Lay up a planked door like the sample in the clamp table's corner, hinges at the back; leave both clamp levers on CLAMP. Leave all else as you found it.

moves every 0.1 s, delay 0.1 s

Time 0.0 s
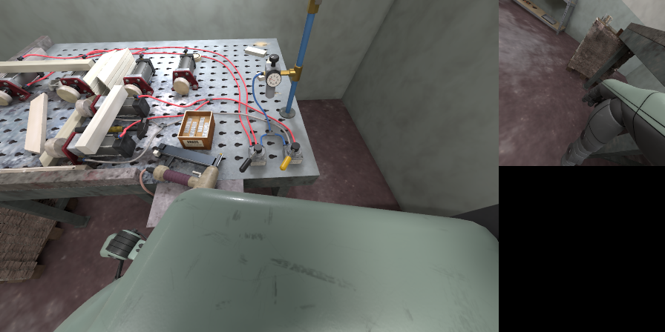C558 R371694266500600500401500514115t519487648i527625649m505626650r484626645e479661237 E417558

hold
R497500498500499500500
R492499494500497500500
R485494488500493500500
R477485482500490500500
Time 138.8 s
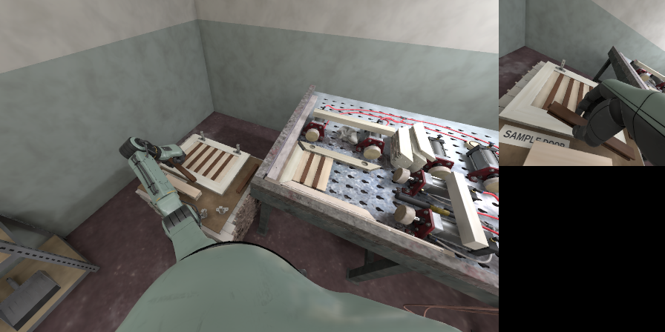C550 R408660395491599509569500573019t520537648i531575650m508575649r486552567e447631301 E485550

R562487517500511499500
R562487515500512499500
R562487513499512499500
R563486511500511500500
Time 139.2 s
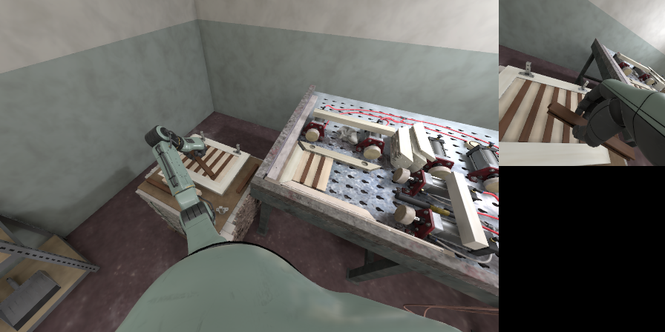C550 R436655402492599510580500560019t519537648i531575650m508575649r486552567e458633306 E485550

R563486509500511500500
R563487507500511499500
R563487507500511499500
R562488507499511499500
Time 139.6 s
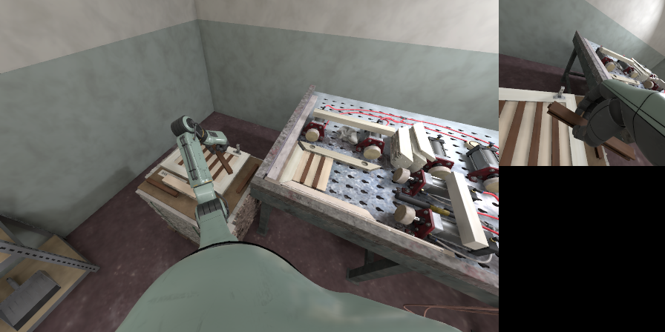C550 R464649405494599511589501545019t519537648i531575650m508575649r486552567e469634310 E485550

R562488507500511499500
R563491504500511499500
R564494502500511499500t502516495
R564496500500512499500
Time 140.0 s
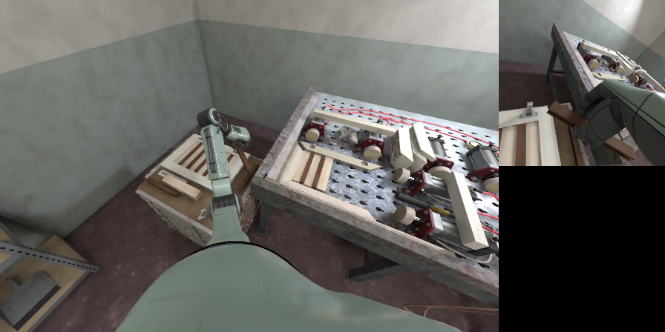C550 R489645407496599512595500532019t520537648i531575650m508575649r486552567e477633314 E485550

R564498499500512500500
R564499498500511500500
R565500497500511499500
R564501495500511499500
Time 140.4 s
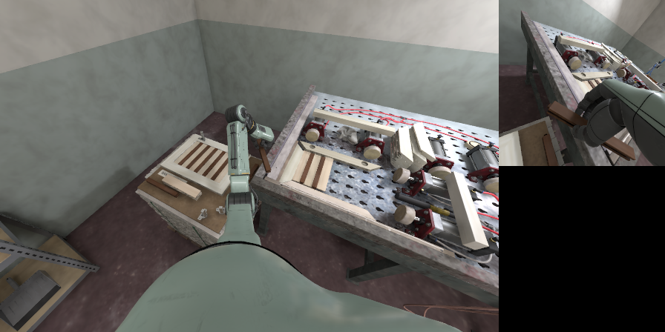C550 R522645406498599512599501512019t520537648i531575650m508576649r486552567e494632317 E485550

R563502493500511499500
R563503490500511499500
R563504488500512499500
R563505487500512499500
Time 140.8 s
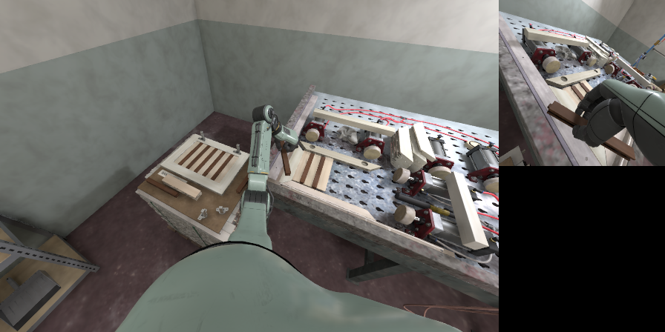C550 R550646401500599512600500495019t520537648i531575650m508576649r486552567e507630317 E485550

R562506486500511500500
R561506485500511500500
R562505485500512499500
R562505486500512499500
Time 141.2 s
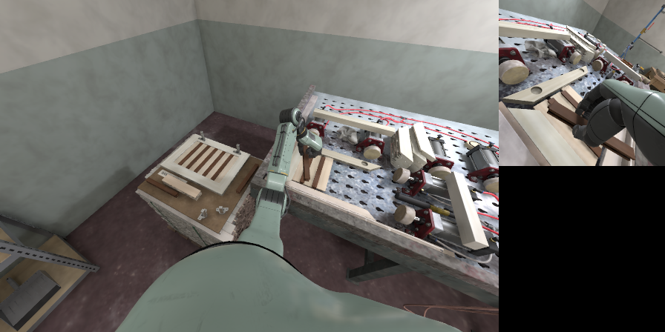C550 R578649395502599512597501477019t520537648i531575650m508576649r486552567e520627316 E485550

R562505486500511499500
R563505486500511499500
R561507486500511499500
R554513486500510499500
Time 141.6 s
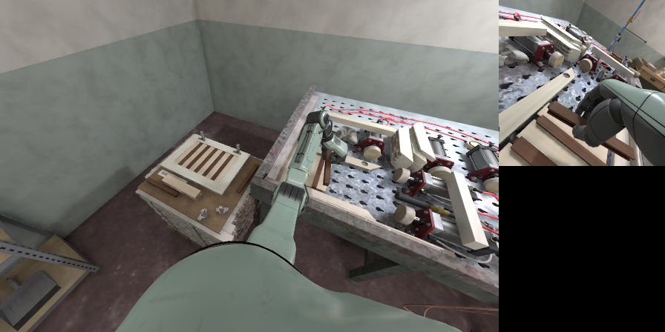C550 R606652388504599511592500461019t520537648i531575650m508576649r486552567e534619317 E485550

R543519487500508499500
R525520492501505499500
R509517498501502499500
R500510500
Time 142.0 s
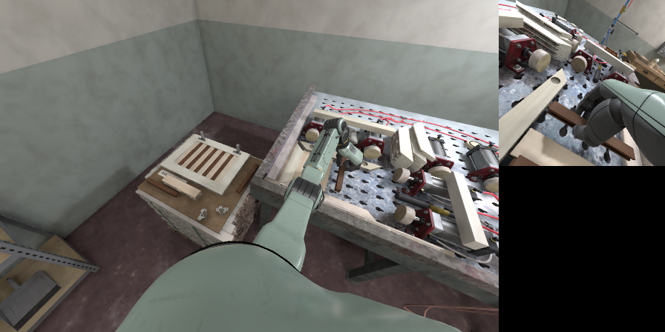C550 R619660384505599511588500453019t520537648i531575650m508576649r486552567e541614316 E485550

hold
hold
hold
R500500500
hold
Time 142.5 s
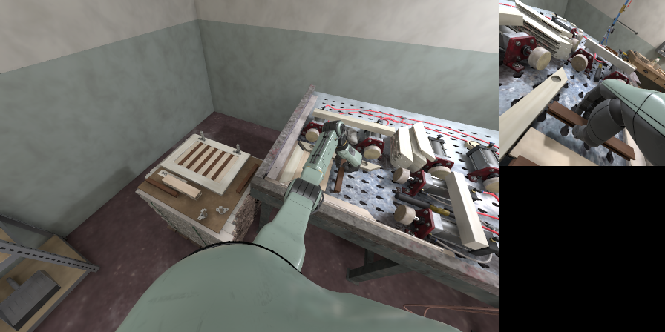C550 R619661384506599511588500453019t520537648i531575650m508576649r486552567e541615316 E485550

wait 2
R500505500
R499511500
R499516500
R500517500
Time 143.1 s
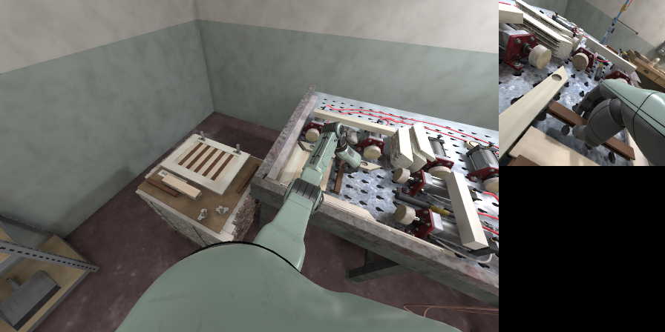C550 R619665384506599511588500453019t520537648i531575650m508576649r486552567e540616316 E485550

R500514500
R500509500t502512497i499494498m500495498
R500504499501500501500t501504499i500498499m500498499
R500500499501500502500t500499500i500501500m500501500
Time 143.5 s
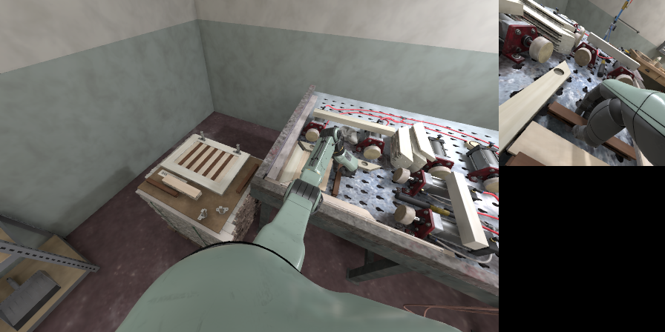C550 R619670384506599511588500453019t520537648i531575650m508576649r486552567e540616315 E485550

R500499500501500503500
R498499500502500504500i500501500m500501500
R496497494505500509500t500499500i500501500m500501500
R494496486507500514500t500497500i500503500m500503500
